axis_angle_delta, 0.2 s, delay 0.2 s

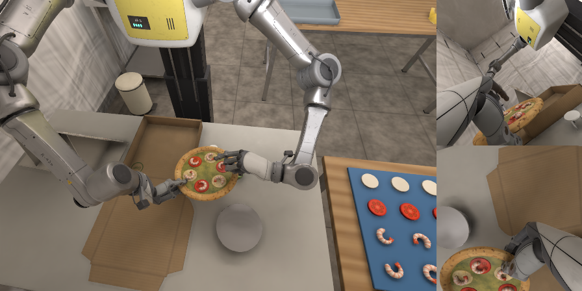R 547 143 974, -59 70 -41, 26 -31 -91, 7, tips 16 36 134, 26 57 136, 7 60 135, -11 63 131. L 467 282 991, -7 -74 -67, 7 66 -75, 53, tips 11 -3 134, 17 -98 136, 6 -47 80, -11 -44 71. Base. Camera 787 313 1603, -54 -10 -84, -14 99 -3

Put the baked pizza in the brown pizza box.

right position: -2.0 -3.8 0.0; rotation: 0.00 0.00 1.00 10.1; gripper: 0.0; thumb: -0.1 0.6 -0.1; index: -0.1 -0.2 0.0; middle: 0.0 -0.1 -0.1; ring: 0.0 -0.4 -0.1
left position: -4.4 -5.5 -0.2; rotation: 0.21 0.01 0.98 10.4; gripper: 5.1; thumb: 0.1 -0.2 0.0; index: 0.0 0.0 0.0; middle: 0.0 0.0 -0.1; ring: 0.0 0.0 -0.1
base: 0.0 0.0 0.0
